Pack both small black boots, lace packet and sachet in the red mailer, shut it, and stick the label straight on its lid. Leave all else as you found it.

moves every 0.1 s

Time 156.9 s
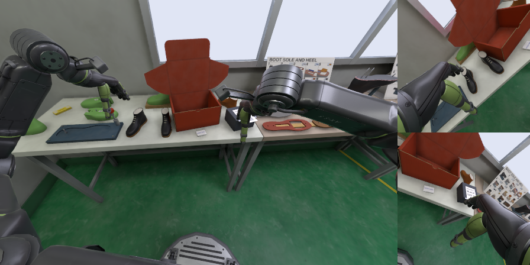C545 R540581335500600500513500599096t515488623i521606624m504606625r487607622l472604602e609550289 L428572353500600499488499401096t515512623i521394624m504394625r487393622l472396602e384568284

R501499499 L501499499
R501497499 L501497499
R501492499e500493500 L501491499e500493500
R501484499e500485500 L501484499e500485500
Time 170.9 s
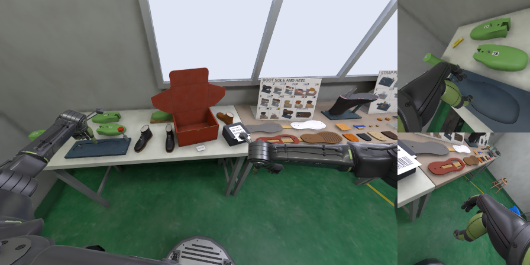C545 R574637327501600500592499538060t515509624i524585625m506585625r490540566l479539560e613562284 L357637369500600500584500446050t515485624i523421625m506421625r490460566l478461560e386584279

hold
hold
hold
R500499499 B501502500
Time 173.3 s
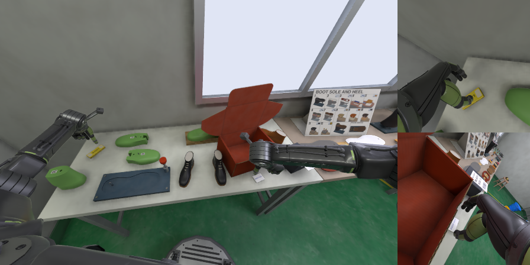C545 R575637327501600500592499538061t515509624i524585625m506585625r490540566l478539560e615562283 L358638369500600500584500446050t515485624i523421625m506421625r490460566l478461560e387584278

hold
hold
hold
hold
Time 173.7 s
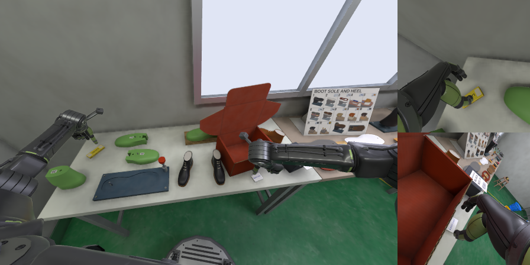C545 R574637327501600500592499538061t515509624i524585625m506585625r490540566l478539560e613562285 L357637369500600500584500446050t515485624i523421625m506421625r490460566l478461560e386584279

hold
hold
hold
hold
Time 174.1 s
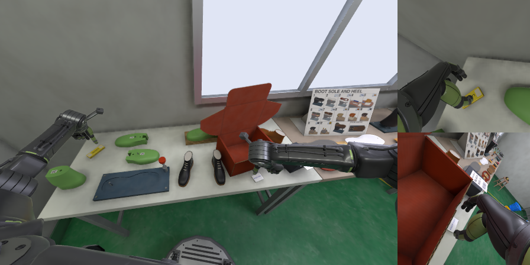C545 R574637327501600500592499538061t515509624i524585625m506585625r490540566l478539560e613562284 L357637369500600500584500446050t515485624i523421625m506421625r490460566l478461560e386584279

R502509496500502500500
R502519494500504500500
R503526493500504500500
R504528493500504501500
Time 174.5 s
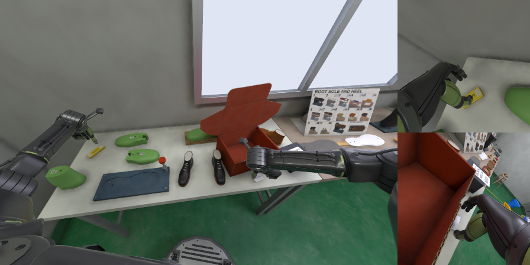C545 R575646325501600500594499534061t515509624i524585625m506585625r490540566l478539560e613566285 L357637369500600500584500446050t515485624i523421625m506421625r490460566l478461560e386584279

R503524495500503501500
R501516497
R500508499e496503503
Re497498503
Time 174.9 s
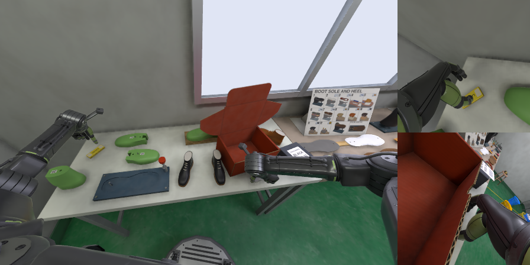C545 R575652324500600500595500532061t515509624i524585625m506585625r490540566l478539560e612571285 L357637369500600500584500446050t515485624i523421625m506421625r490460566l478461560e386584279

hold
hold
R501501499
R501502499
hold
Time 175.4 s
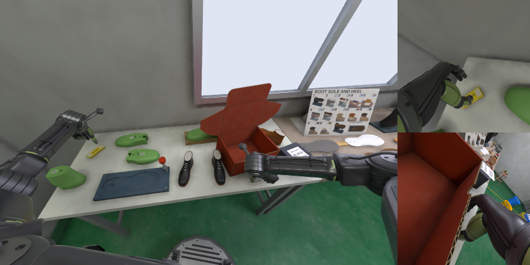C545 R576653325500600500595500532061t515509624i523585625m506584625r490540566l478539560e611570285 L357638369500600500584500446050t515485624i523421625m506421625r490460566l478461560e386584279

Rm501501501
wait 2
R501501499t500512500i500488500m500489500
R501500499m500488500
Rt500512500i500488500m500488500
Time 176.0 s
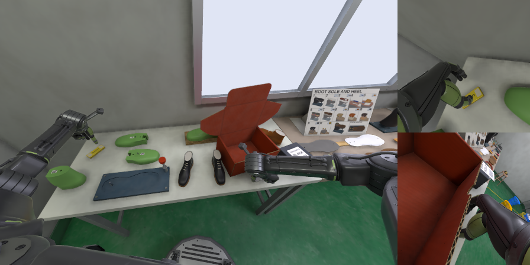C545 R576652325500600500595500532044t515516625i524575625m506574625r490540566l478539560e611570285 L357638369500600500584500446050t515485624i523421625m506421625r490460566l478461560e386584279

R501500498t500511500i500488500m500488500
Rt500510500i500488500m500488500
Rt500512500i500486500m500487500
Rt501506499i499495499m500497499
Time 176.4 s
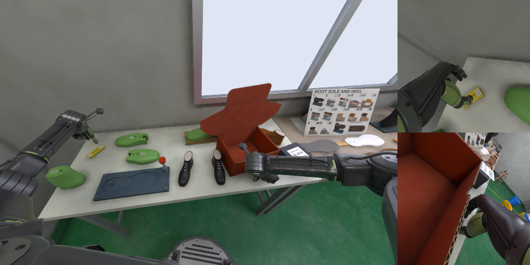C545 R576652325500600500595500532024t515524625i524563627m506561626r490540566l478539560e612570285 L357638369500600500584500446050t515485624i523421625m506421625r490460566l478461560e386584279

Rt501512497i499493498m500496498r500500498l500500498
Rt501516496i499491497m500493497r500500497l501500497
Rr500500497
Rr500500497l501501497
